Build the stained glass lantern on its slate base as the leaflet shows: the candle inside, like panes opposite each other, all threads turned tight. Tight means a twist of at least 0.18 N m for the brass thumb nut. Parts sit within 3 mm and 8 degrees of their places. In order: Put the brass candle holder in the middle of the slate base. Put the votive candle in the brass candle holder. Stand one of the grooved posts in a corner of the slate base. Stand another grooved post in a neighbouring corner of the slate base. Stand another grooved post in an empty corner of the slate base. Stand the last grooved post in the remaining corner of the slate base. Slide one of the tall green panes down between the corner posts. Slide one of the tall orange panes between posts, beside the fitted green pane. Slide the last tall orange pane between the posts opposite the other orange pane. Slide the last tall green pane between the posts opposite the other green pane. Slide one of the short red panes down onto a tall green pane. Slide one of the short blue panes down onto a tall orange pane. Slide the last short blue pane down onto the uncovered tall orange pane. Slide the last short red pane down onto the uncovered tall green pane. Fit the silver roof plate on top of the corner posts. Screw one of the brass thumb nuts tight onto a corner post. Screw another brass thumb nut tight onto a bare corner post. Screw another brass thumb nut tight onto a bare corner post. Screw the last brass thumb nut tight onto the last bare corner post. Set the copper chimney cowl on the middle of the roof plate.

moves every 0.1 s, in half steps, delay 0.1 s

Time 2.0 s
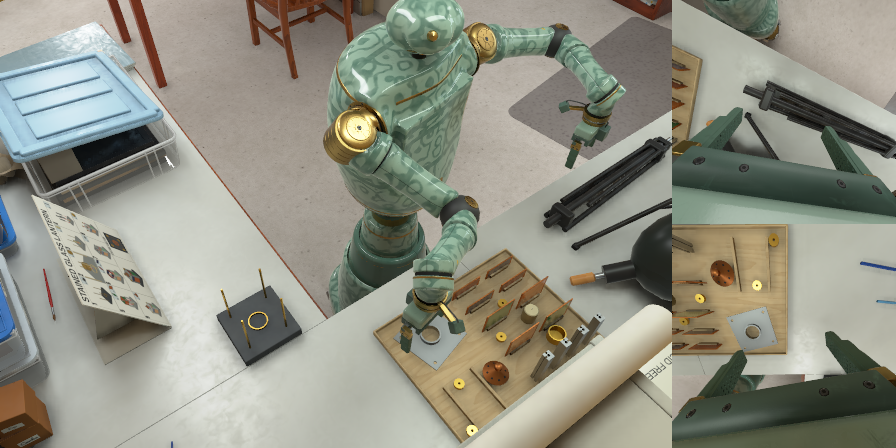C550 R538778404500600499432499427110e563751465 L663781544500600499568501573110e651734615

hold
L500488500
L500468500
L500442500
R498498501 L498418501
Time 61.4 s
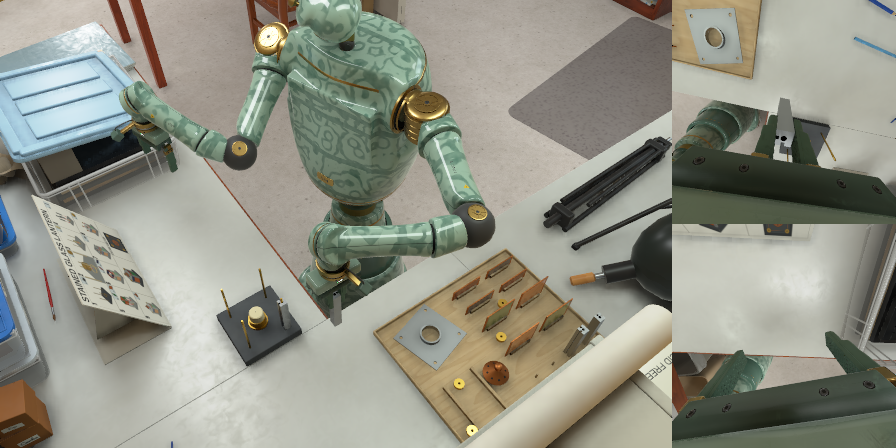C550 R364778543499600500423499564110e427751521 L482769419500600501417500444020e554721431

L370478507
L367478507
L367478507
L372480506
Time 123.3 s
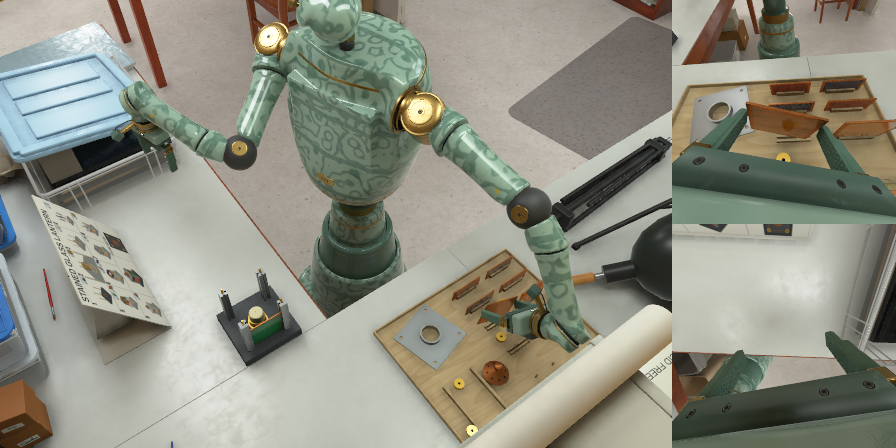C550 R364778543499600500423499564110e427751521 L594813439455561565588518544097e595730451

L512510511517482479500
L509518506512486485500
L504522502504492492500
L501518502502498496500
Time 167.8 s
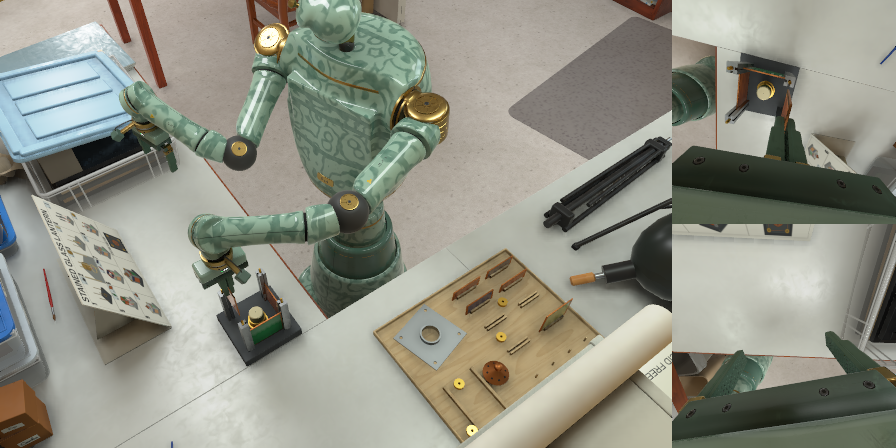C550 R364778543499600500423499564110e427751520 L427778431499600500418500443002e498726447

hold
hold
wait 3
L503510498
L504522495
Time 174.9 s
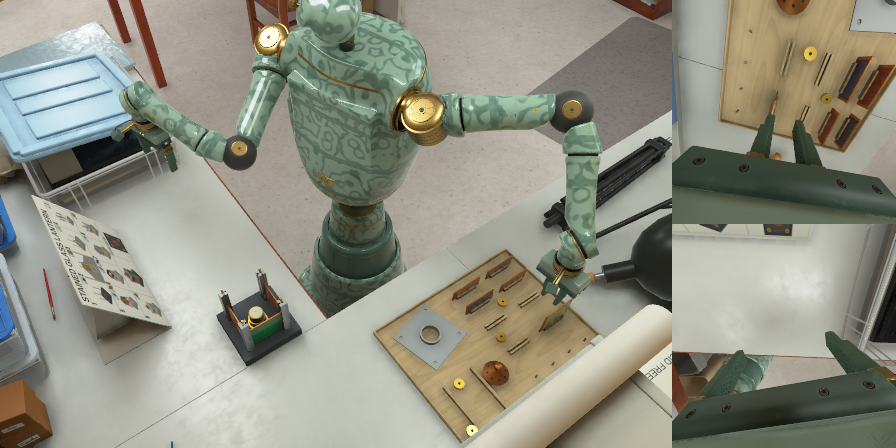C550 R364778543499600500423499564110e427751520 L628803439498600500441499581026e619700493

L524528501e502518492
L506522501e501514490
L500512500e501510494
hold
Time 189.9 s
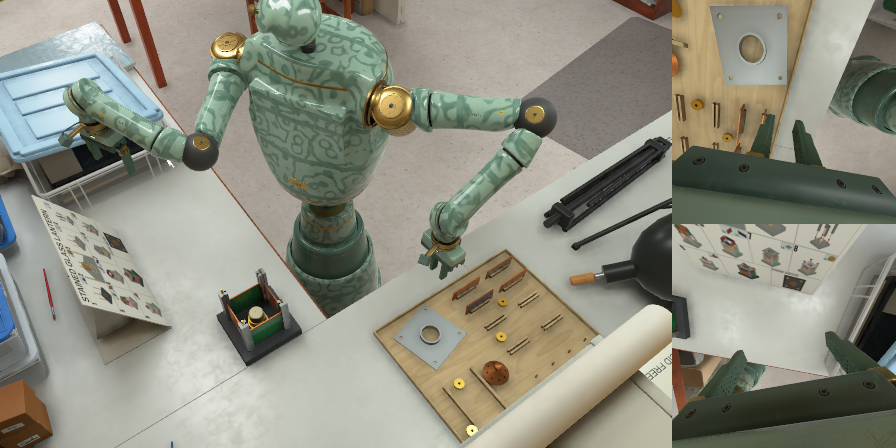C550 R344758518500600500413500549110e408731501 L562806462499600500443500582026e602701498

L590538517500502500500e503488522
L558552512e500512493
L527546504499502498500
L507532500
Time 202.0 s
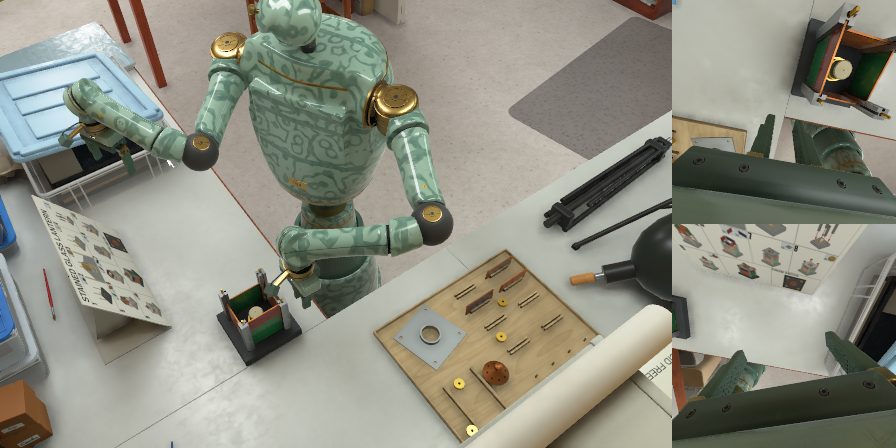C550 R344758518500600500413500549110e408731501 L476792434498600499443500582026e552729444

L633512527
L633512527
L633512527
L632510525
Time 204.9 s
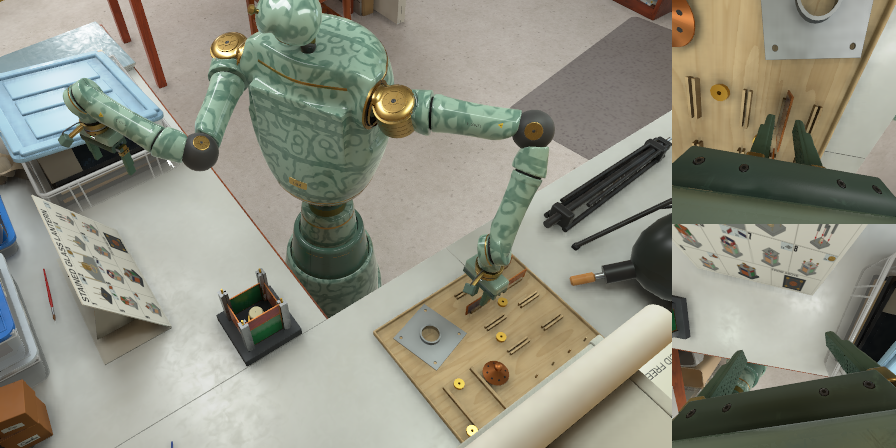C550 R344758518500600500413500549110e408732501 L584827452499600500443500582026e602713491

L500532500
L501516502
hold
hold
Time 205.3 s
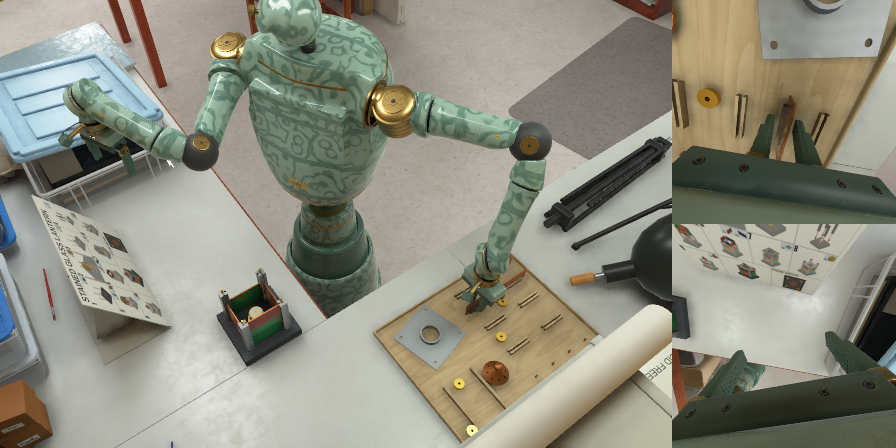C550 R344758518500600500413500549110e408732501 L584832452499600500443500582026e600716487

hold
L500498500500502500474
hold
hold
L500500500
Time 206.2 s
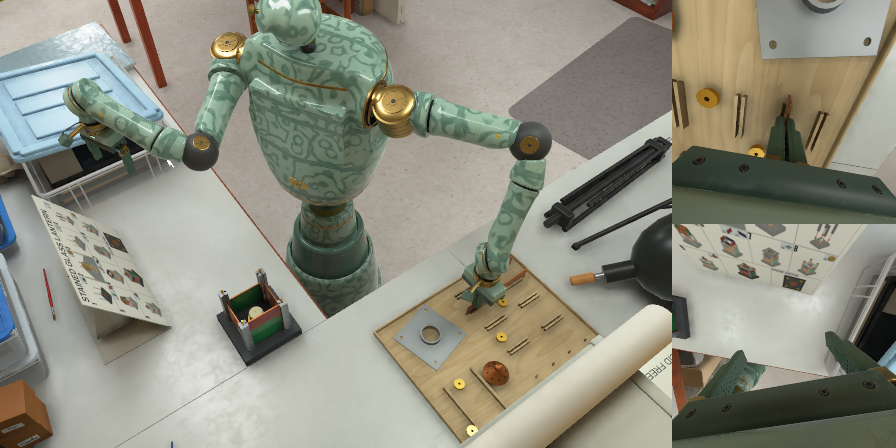C550 R344758518500600500413500549110e408732501 L584832452499600500444500583002e600715488

L498500501
hold
hold
L500502500
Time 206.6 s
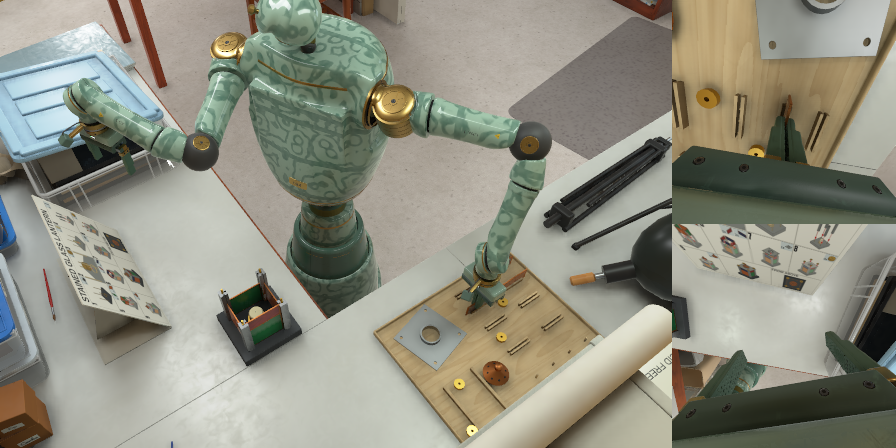C550 R344758518500600500413500549110e408732501 L584832452499600500444500583002e600715488

hold
L500498500
L500484500
L497464499500498500500
L487442499500496500500
L469428497500490500500e513480544
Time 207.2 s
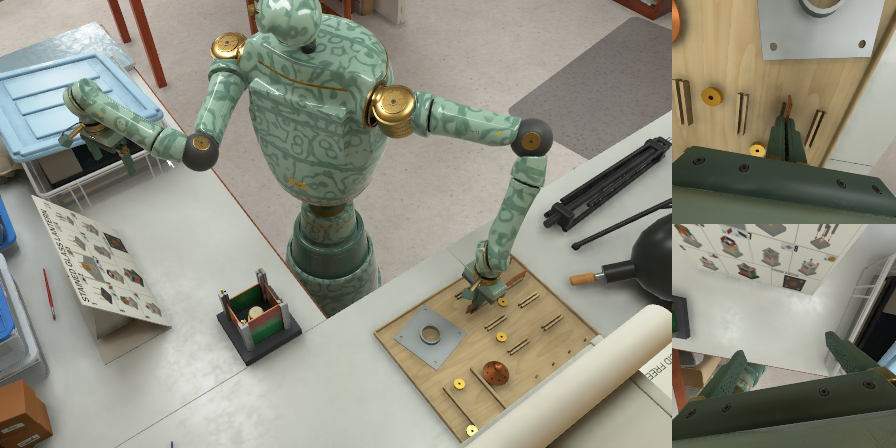C550 R344758518499600500413500549110e408732501 L584827452499600500443500582002e602712492

L431434491500480500500
L396448485500472500500
L380462482502466499500
L374468481500464500500
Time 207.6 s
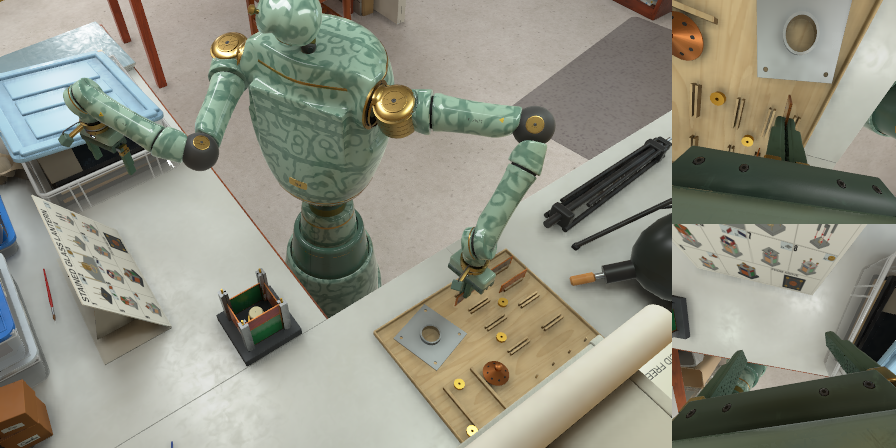C550 R344758518499600500413500549110e408732501 L567814450500600499431500572002e602712491

L374468481500464500500
L375468482501464502500
L374468483501464502500
L374470483500464500500
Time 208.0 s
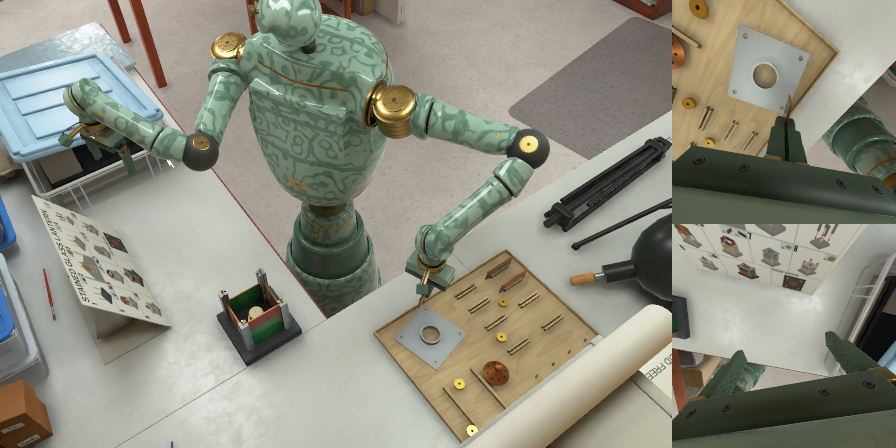C550 R344758518499600500413500549110e408732501 L540807446500600500414500551002e594719476

L377470481500464500500
L377468481500464500500e422520412
L375468482500464500500e412514415
L375468482498466501500e403514423
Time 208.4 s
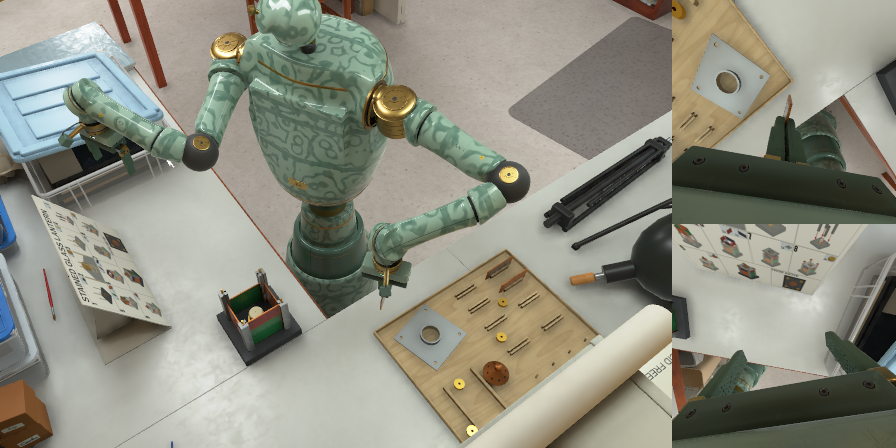C550 R344757518499600500413500549110e408732501 L513800442500600500403500526002e578724457

L375468482498466501500e400514432
L375468482500464500500e392510440
L376468484500464500500e386504448
L375468482498464501500
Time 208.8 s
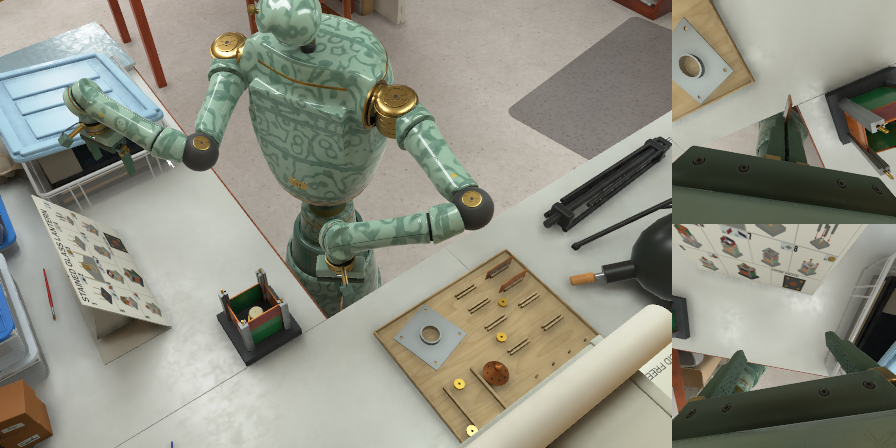C550 R344758518499600500413500549110e408732501 L486793438500600500400500499002e554726444

L375468482498464501500
L376468484499466503500
L378470483499466503500
L377468481498464501500
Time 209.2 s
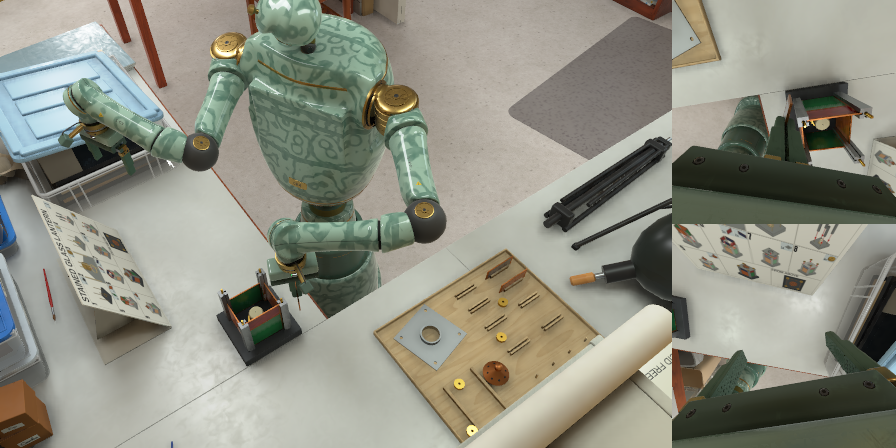C550 R344758518499600500413500549110e408732501 L459787435500600501404500473002e528726439

L377468481498464501500
L380474482498466501500
L403502485498472501500
L435530488497480502500
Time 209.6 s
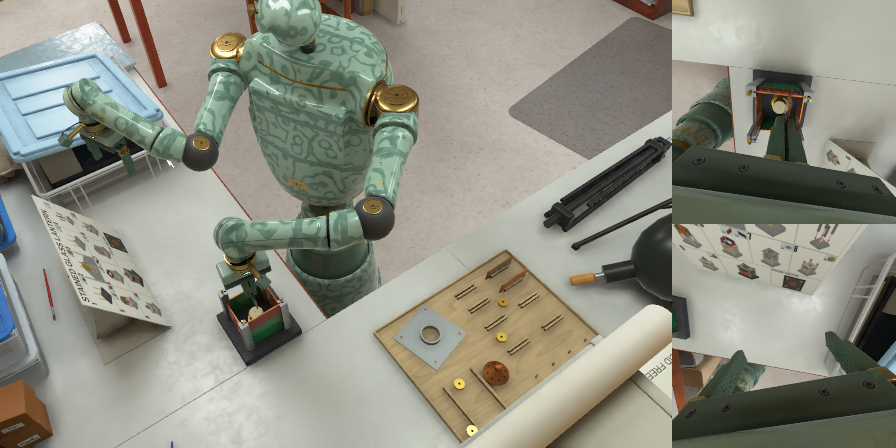C550 R344758518499600500413500549110e408732501 L433781432500600501414501449002e502724443

L468538492
L491530494498498501500
L501520497
L502512499
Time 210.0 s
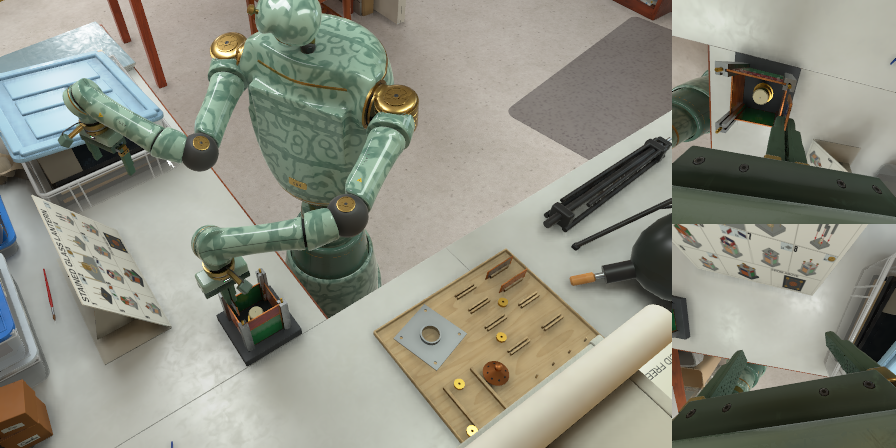C550 R344758518499600500413500549110e408732501 L426788431500600501418500443002e497728446

L503506501
hold
hold
hold
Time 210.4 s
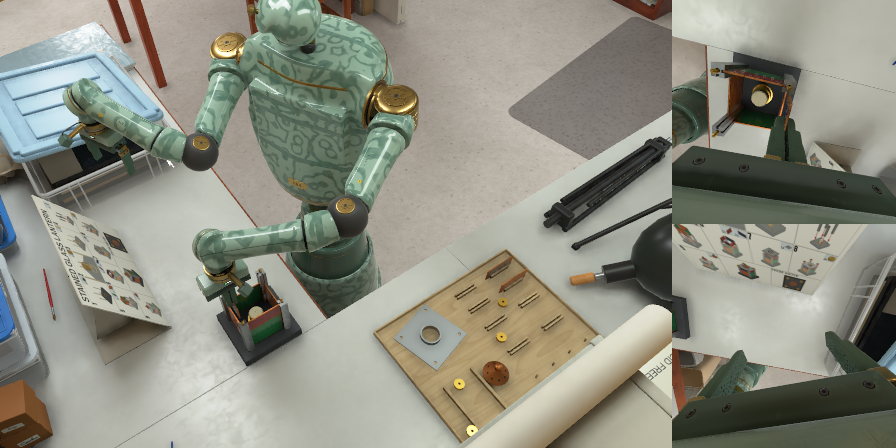C550 R344758518500600500413500549110e408732501 L427789430500600500418500443002e497729446

L500500500
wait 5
L501498502
hold
L503498501
hold
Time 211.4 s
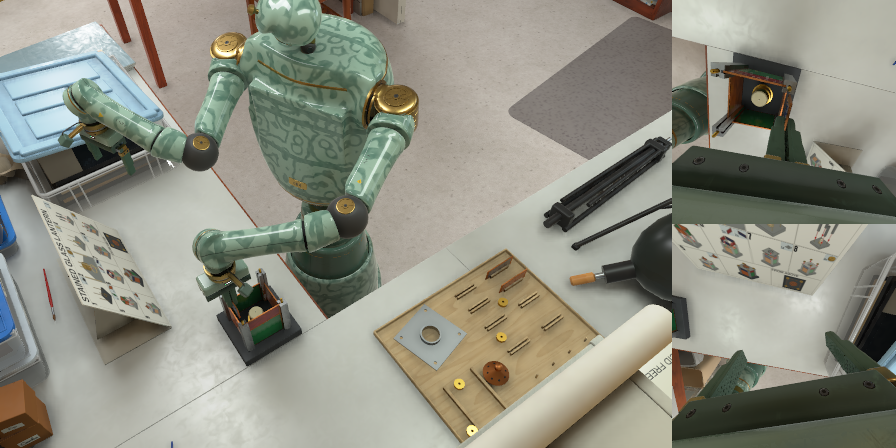C550 R344758518500600500413500549110e408732501 L427789430500600500418500443002e497729446

hold
L501510502
L501522502
L501524502
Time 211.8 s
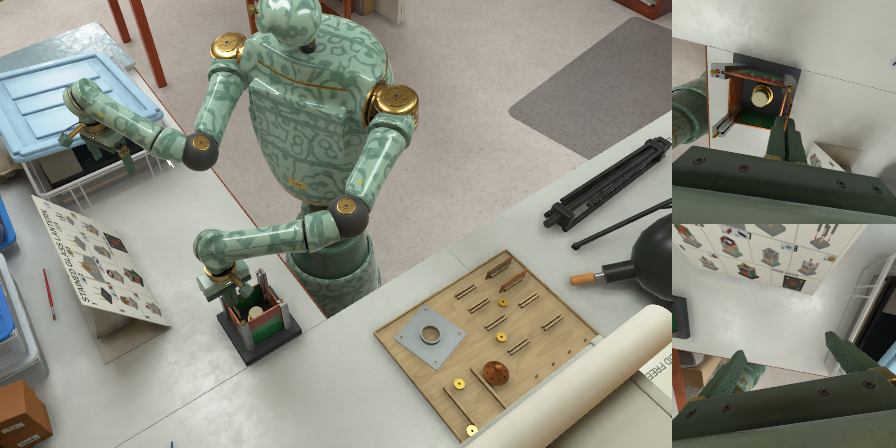C550 R344758518500600500413500549110e408732501 L427791431500600500418500443002e497730446

L501518502
L501516502
L501514502
L500508500
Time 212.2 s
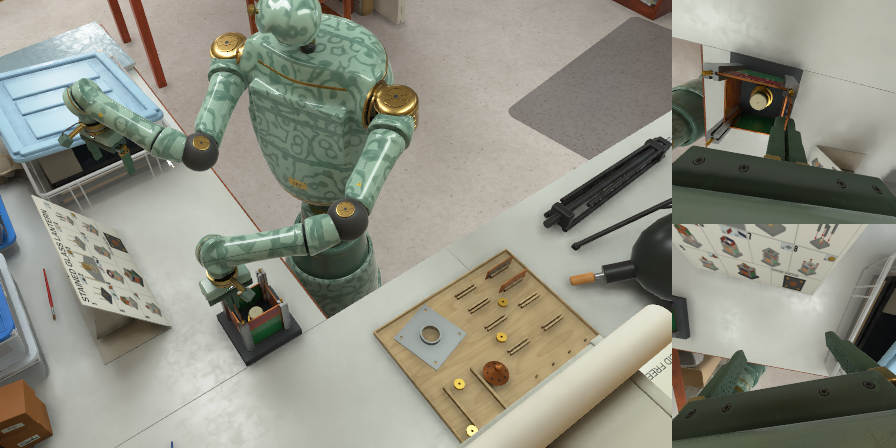C550 R344758518500600500413500549110e408732501 L427795431500600500418500443002e497732446

L500506500
hold
hold
L500496500
L501486502
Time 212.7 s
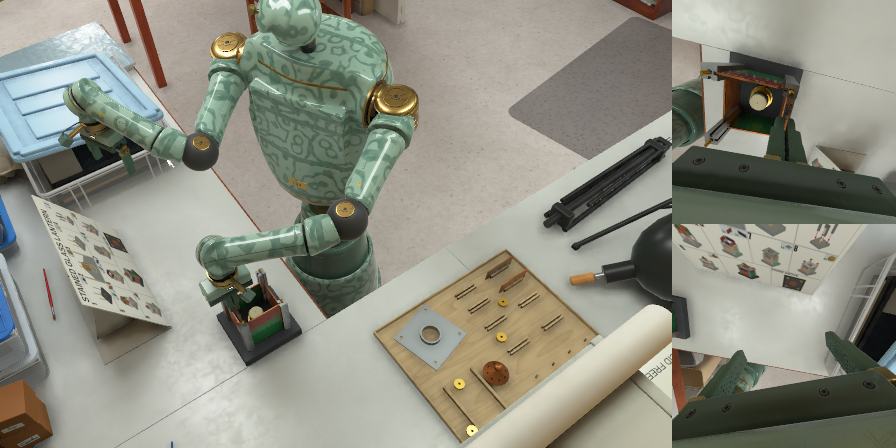C550 R344758518500600500413500549110e408732501 L427795431500600500418500443002e497732446

L500478500498500501500
L501480502
L501488502
L500492500
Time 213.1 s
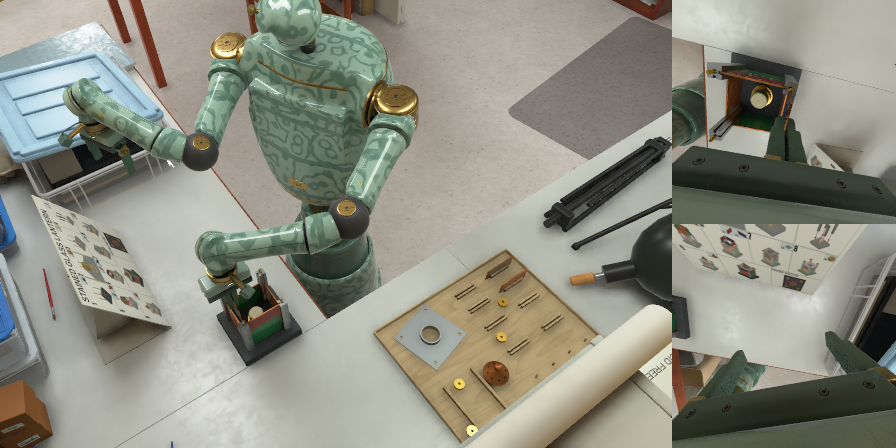C550 R344758518500600500413500549110e408732501 L427791431499600500418499443002e498730446

hold
hold
L501498502
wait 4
L501510502
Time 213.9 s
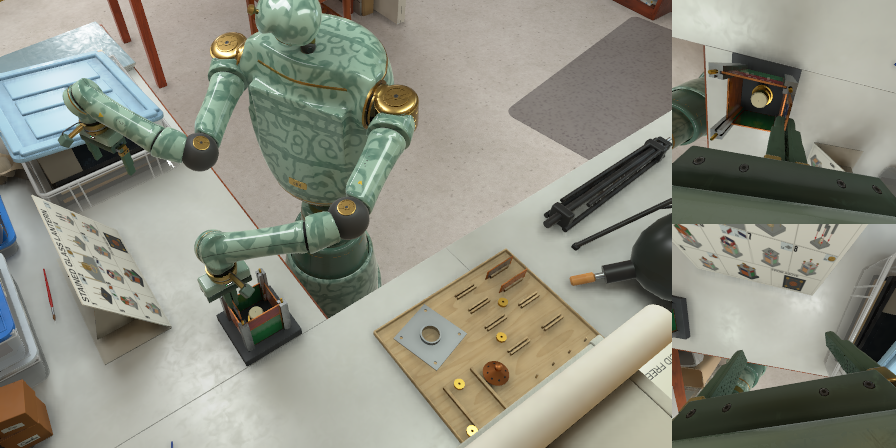C550 R344758518500600500413500549110e408732501 L427791431499600500418499443002e498730446

L499520503
L498524501
L500520500
L501512502
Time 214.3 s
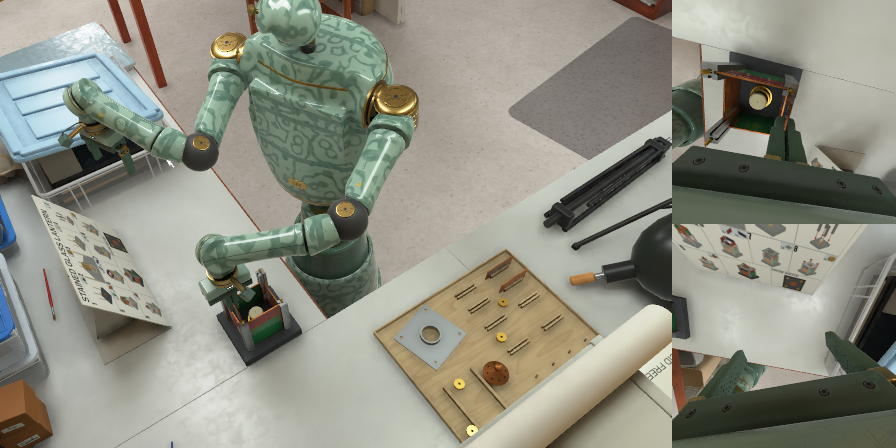C550 R344758518500600500413500549110e408732501 L427795431500600500418500443002e497732446

hold
hold
hold
L500514500
L500530500501500502500
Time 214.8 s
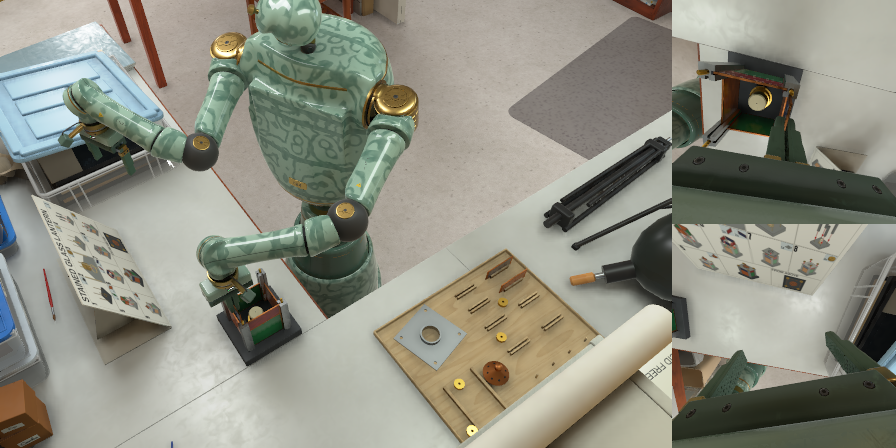C550 R344758518500600500413500549110e408732501 L427796431499600500418499443002e497733447

L500538500
L500534500501502502500
L501524502
L501516502
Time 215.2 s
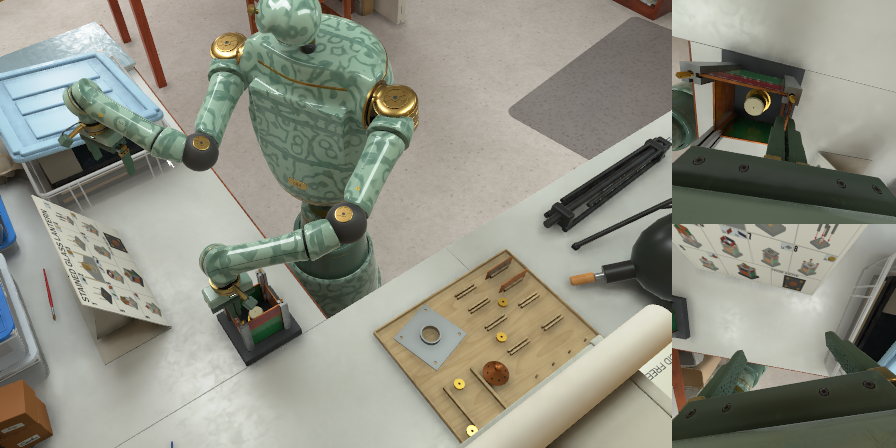C550 R344758518500600500413500549110e408732501 L427804431499600501417499444002e497737448

hold
L501502502
hold
hold
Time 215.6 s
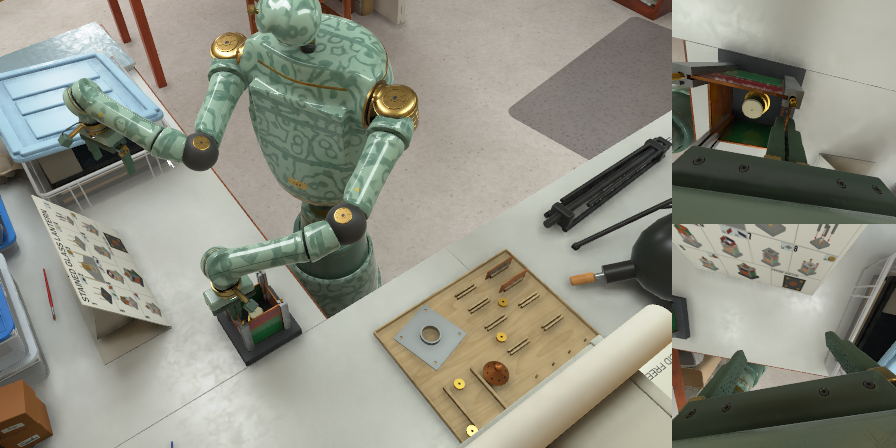C550 R344758518500600500413500549110e408732501 L427805431499600500417499444002e497738448

L500500500501500502524
hold
hold
hold
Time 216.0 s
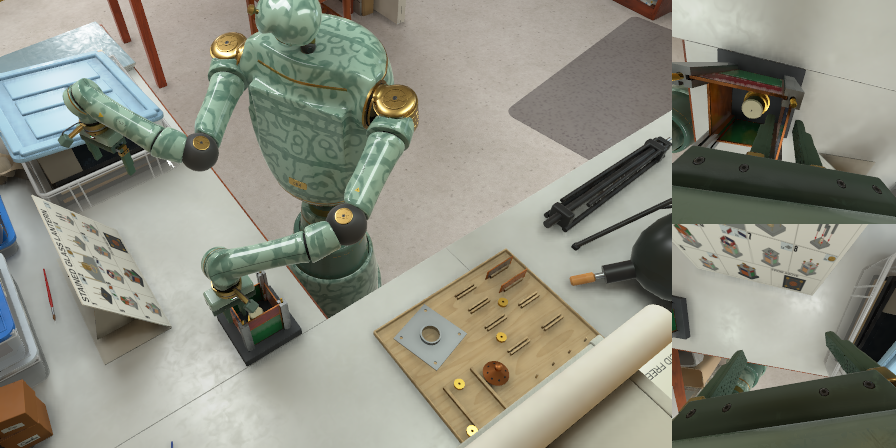C550 R344758518500600500413500549110e408732501 L427806431498600501417499444026e497738448

hold
hold
L501482502
L501464502
L501446502
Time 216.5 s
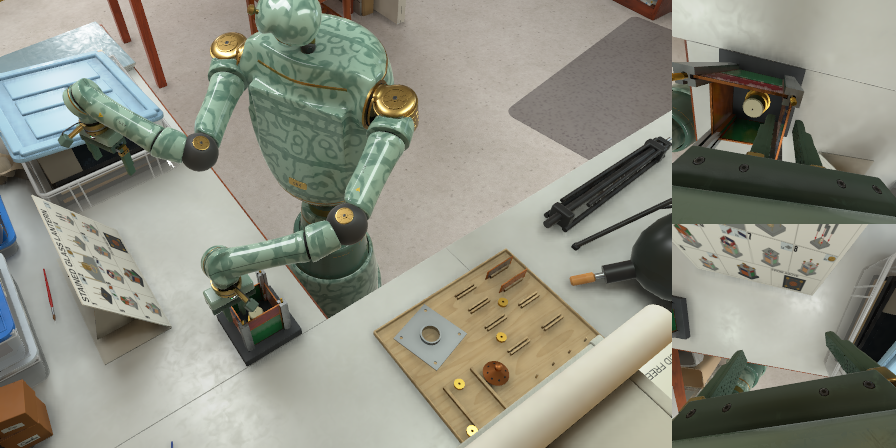C550 R344758518500600500413500549110e408732501 L427802431498600501417499444026e498736447

L509436503
L533424509500508500500
L561424519502516499500
L593452527501524497500
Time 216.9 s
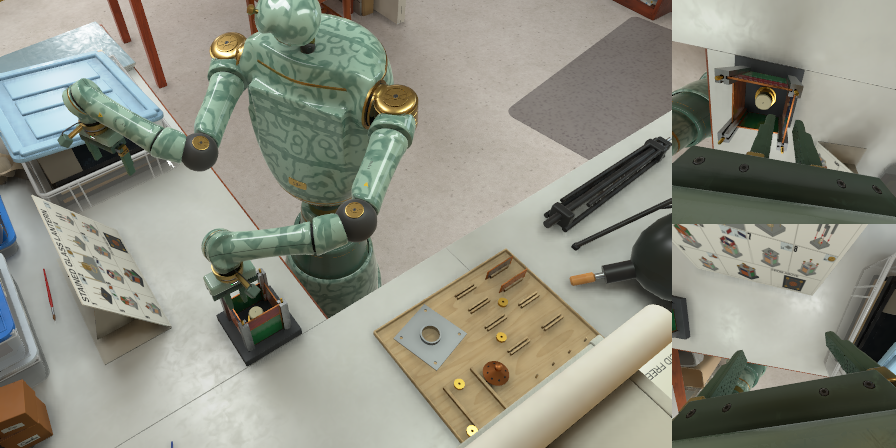C550 R344758518500600500413500549110e408732501 L433787433498600500414498449026e506727442

L614488534501530497500
L624510538502532499500
L624520538502532499500
L626522538502532499500
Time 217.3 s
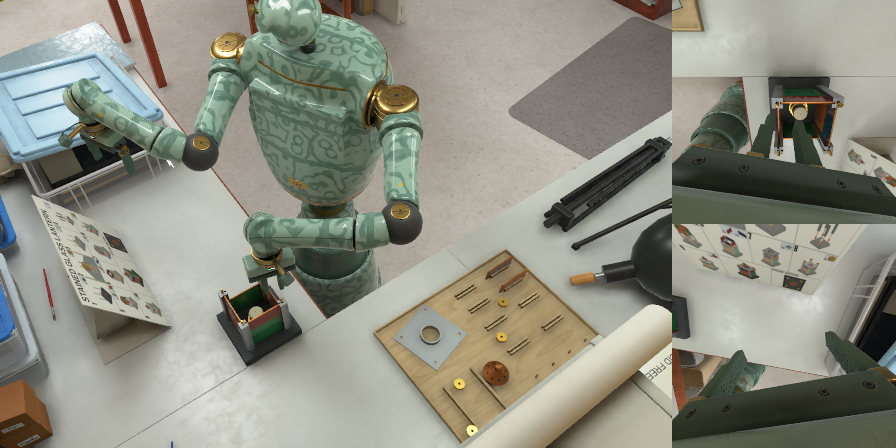C550 R344758518500600500413500549110e408732501 L458787440498600500405498470026e532726439

L626522538502532499500
L625522539502532499500
L625522539501532497500
L625522539501532497500
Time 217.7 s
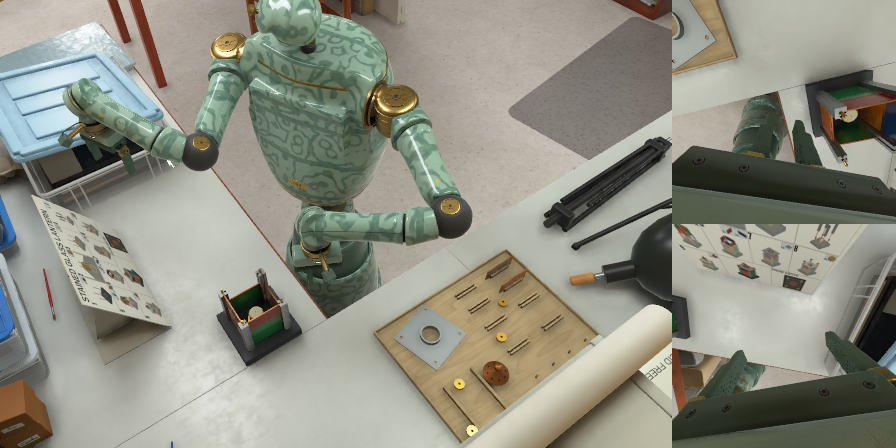C550 R344758518500600500413500549110e408731501 L485791447498600499400498493026e558726445

L625522539502532499500
L626522538502532499500
L624522538501532497500
L622522539501532497500
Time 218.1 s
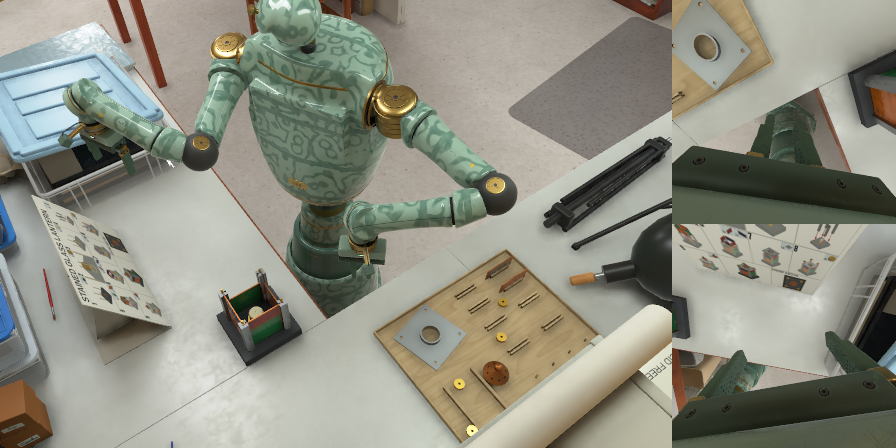C550 R344758518500600500413500549110e408731501 L512796455499600500401499517026e582723461

L622520539500532500500
L624520538500530500500
L624520538500530500500
L621520537499532498500
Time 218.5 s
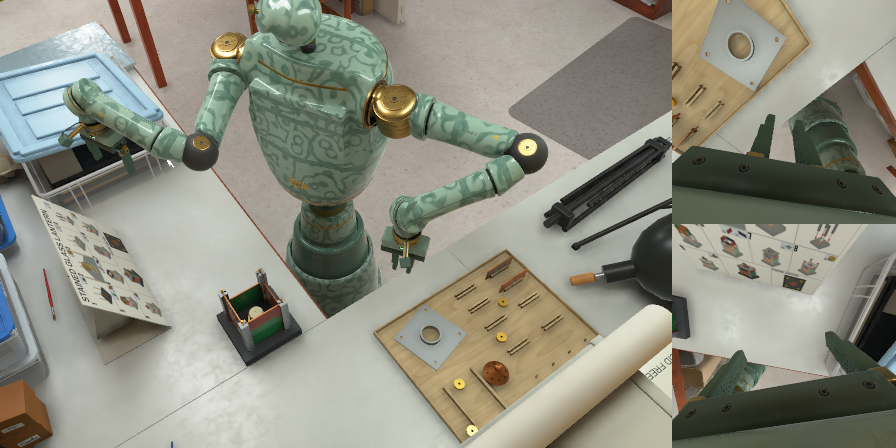C550 R344758518500600500413500549110e408731501 L539801463498600500408499539026e600714487

L623520536499532498500e531450614
L621520537502530499500e517452602
L624522538502530499500e507450587
L624520538499532498500e498450569
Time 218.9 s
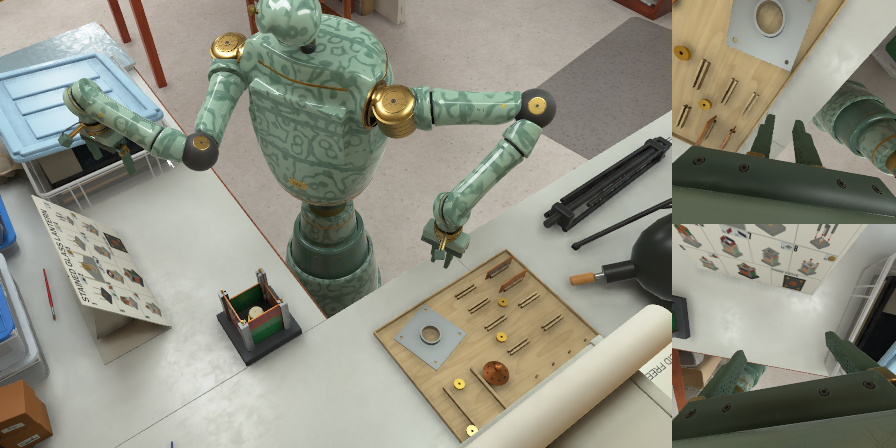C550 R344758518500600500413500549110e408731501 L565806471499600500420499559026e604703509

L621520537499532498500e495458554
L621520537500532500500
L617520535500530500500
L604522529499526498500
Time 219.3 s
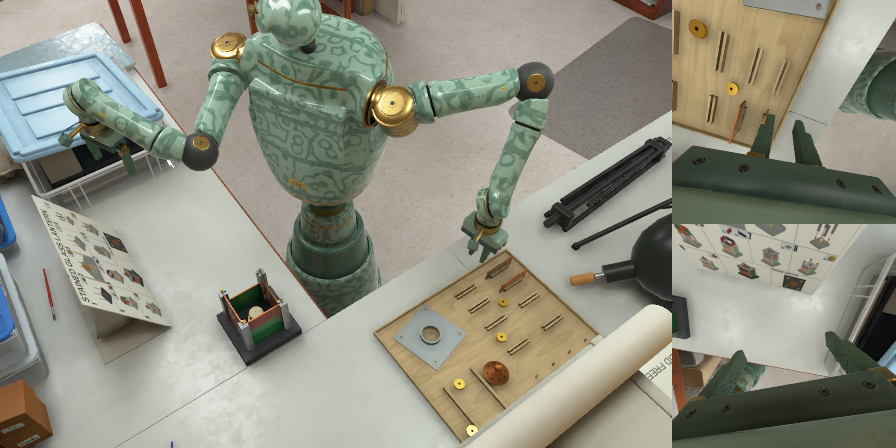C550 R344758518500600500413500549110e408732501 L591811478499600500436499576026e603695517

L580524523499522498500
L545526513
L518526505500504500500e506522494
L503520501e505518497
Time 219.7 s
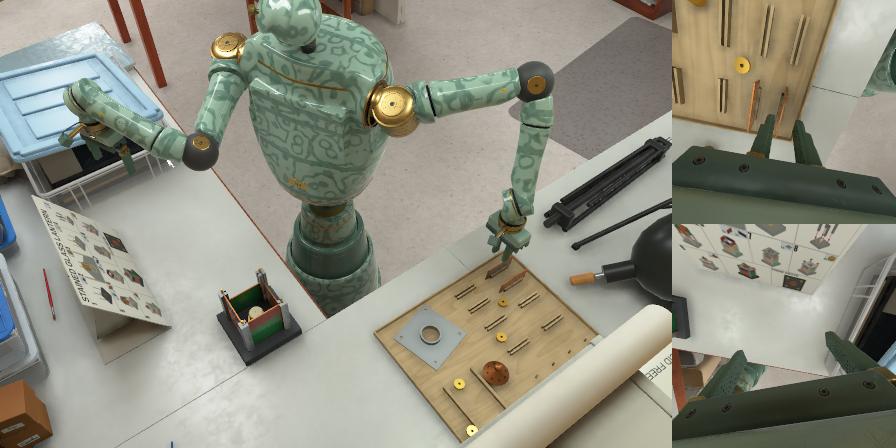C550 R344758518500600500413500549110e408731501 L603816481499600499443500582026e604698516

L498510501
L498504501
L500502500
hold
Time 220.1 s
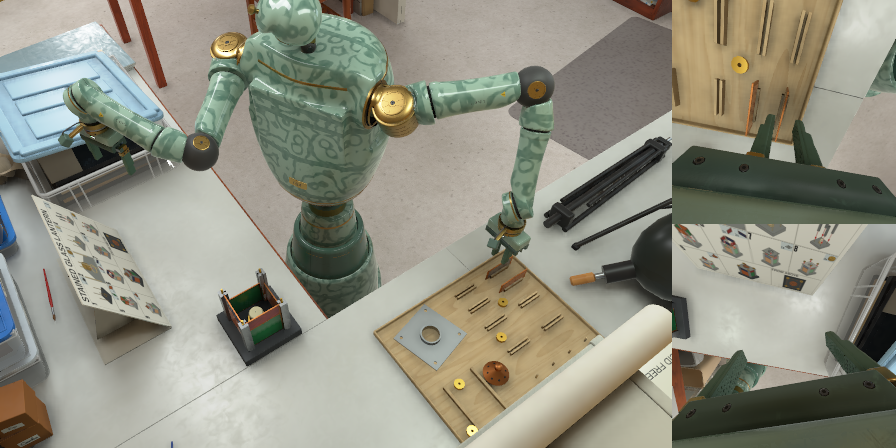C550 R344758518500600500413500549110e408732501 L602818481499600499443500582026e604699516

hold
hold
L500514500
L502530499500502500500
L501546497
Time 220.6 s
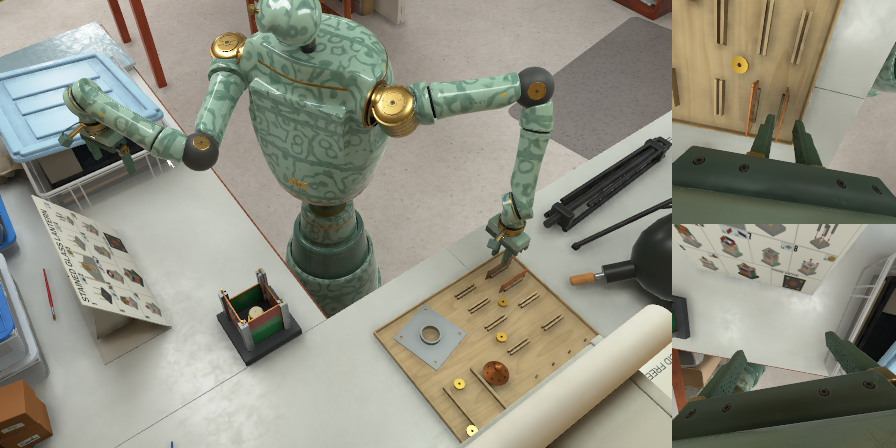C550 R344758518500600500413500549110e408732501 L602820481499600499444500583026e604701513

L502554499
L502546499
L500532500
L501516502
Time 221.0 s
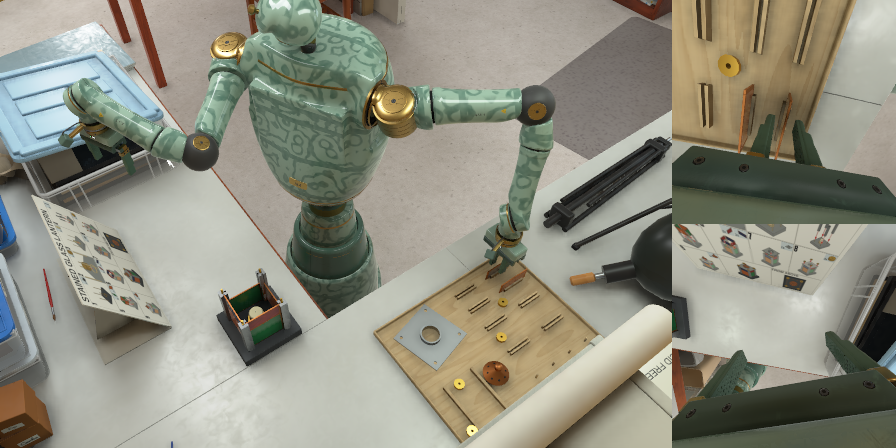C550 R344758518500600500413500549110e408731501 L603831481499600500444500583026e605709507

hold
hold
hold
L498500501502500499474
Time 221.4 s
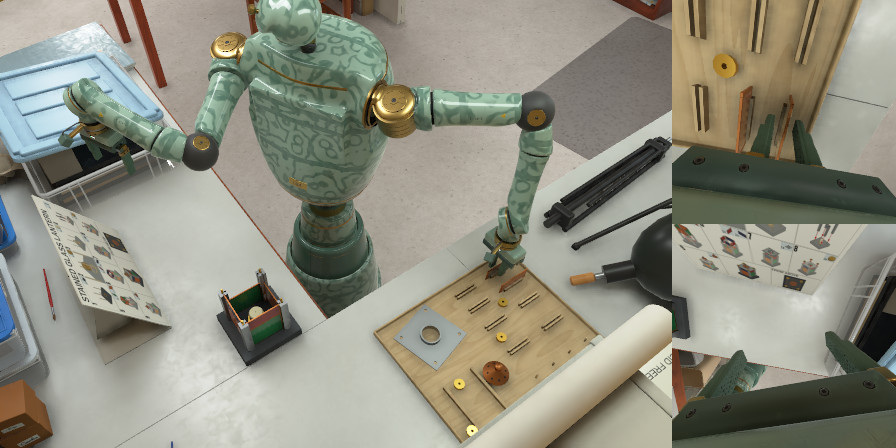C550 R344758518500600500413500549110e408732501 L603832481499600499444500583026e605709506

hold
L500498500
hold
hold
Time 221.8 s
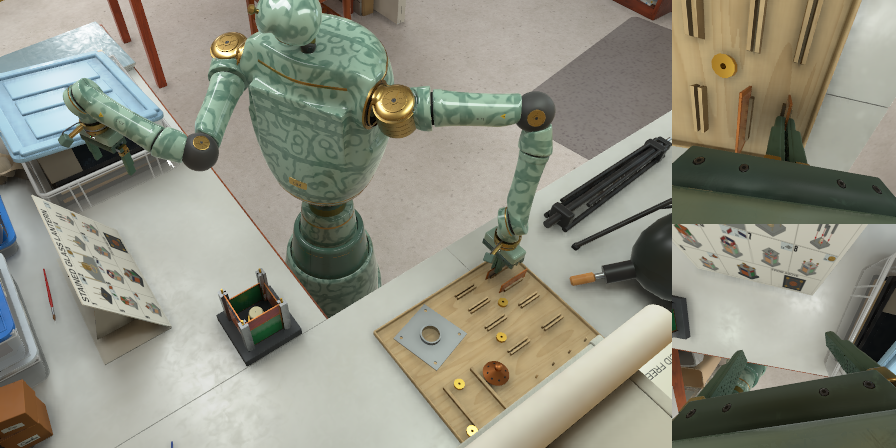C550 R344758518500600500413500549110e408732501 L603832481500600500444500583002e605709506

hold
L500482500e502490521
L496462498498498501500e500474529
L474450493498492501500e498468530
L443448487500484500500e497472528
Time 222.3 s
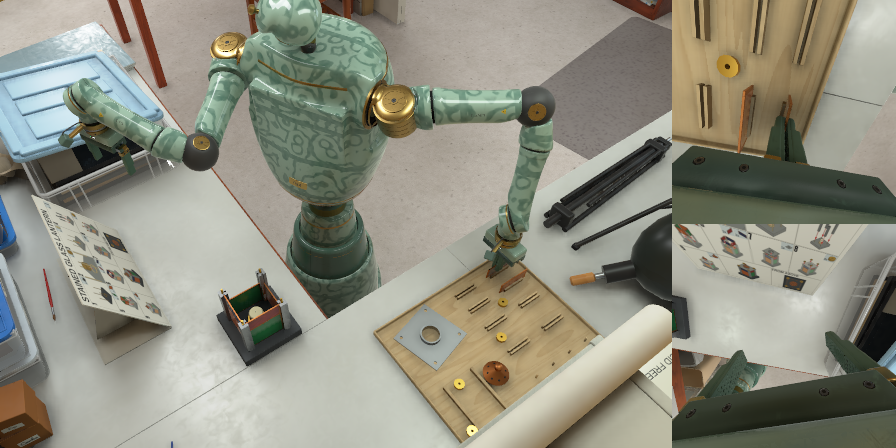C550 R344758518499600500413500549110e408732501 L602827480499600500443500582002e605705511

L410454481502474499500e499488517
L384462474500466500500e501506502
L375468471500462500500e504524488
L374468469500462500500e503534472
